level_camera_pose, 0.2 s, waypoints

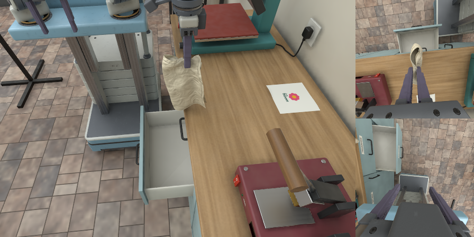R -379 346 636, 0 100 0, -100 0 -9, 80. L 18 363 482, 1 100 0, -7 0 100, 9. Camera 1465, -2 79 62, 100 2 0
R405587409500600500400500491080 L505591371501600500493500600009

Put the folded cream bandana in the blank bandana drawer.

L494591355500600500492500600005
